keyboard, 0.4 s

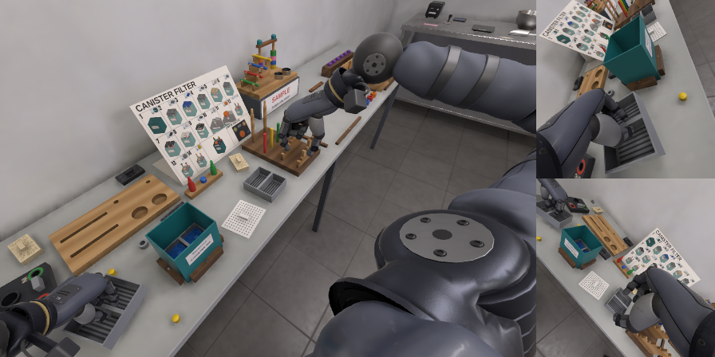R 68 327 414, 0 100 0, -95 0 32, 22, tips 15 21 125, 15 73 126, 6 43 74, -10 40 66, -21 39 59. L -331 539 147, 0 100 0, -18 0 -98, 0, tips 15 -37 124, 16 -54 125, 7 -43 68, -9 -40 60, -21 -39 54. Base. Head -40 46. Camera 618, 0 72 70, 100 0 0

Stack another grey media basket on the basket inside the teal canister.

R> x1 L> d24 r75 w29 e5 middle 0 0 -3 ring 0 0 -2 little 0 -1 -2
